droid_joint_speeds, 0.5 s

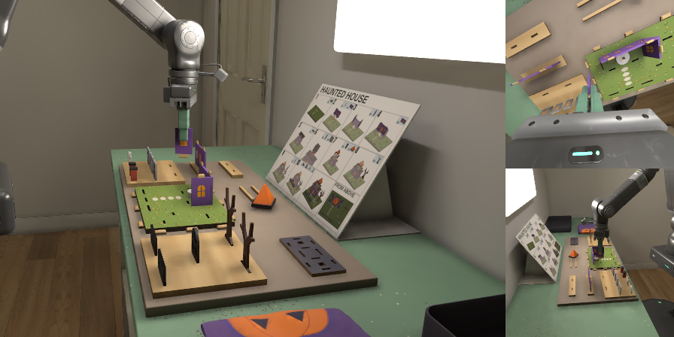R joints -4 37 90 0 52 32, 542 -33 146, 0 0 -100, -47 -88 0, 4. Torso joints 477. Base. Camera 165 -1072 366, 46 85 -26, 88 -47 4

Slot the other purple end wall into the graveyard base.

[0.15, 0.04, 0.01, 0.00, -0.05, -0.68, 1.00, 0.000, 0.000, 0.000, 0.000]
